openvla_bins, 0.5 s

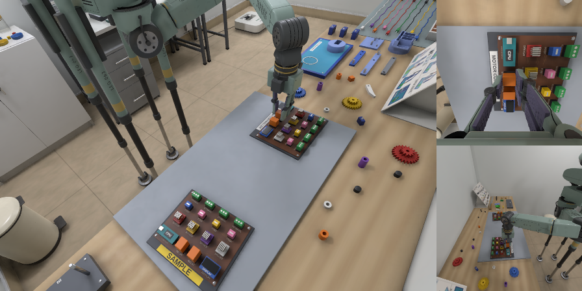R 202 -113 756, 10 66 75, 75 44 -49, 24. Base. Camera 570, -10 -65 -75

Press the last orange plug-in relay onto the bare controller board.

128 131 131 128 128 128 30 128 128 128
